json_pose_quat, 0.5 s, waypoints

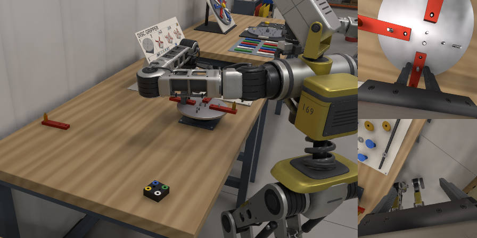R 378 -189 162, 0 0 -100, 0 -100 0, 110. L 400 265 72, 0 0 -100, -71 71 0, 34. Base. Camera -810 827 662, 81 -36 -45, -38 -92 5
{"right": {"position": [0.378, -0.189, 0.162], "rotation": [0.000, -1.000, 0.000, 0.000], "gripper": 0.110}, "left": {"position": [0.400, 0.265, 0.072], "rotation": [0.001, 0.384, -0.923, 0.002], "gripper": 0.034}, "base": [0.000, 0.000, 0.000]}

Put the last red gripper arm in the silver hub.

{"right": {"position": [0.379, -0.189, 0.162]}, "left": {"position": [0.400, 0.265, 0.092], "rotation": [0.001, 0.384, -0.923, -0.001]}}
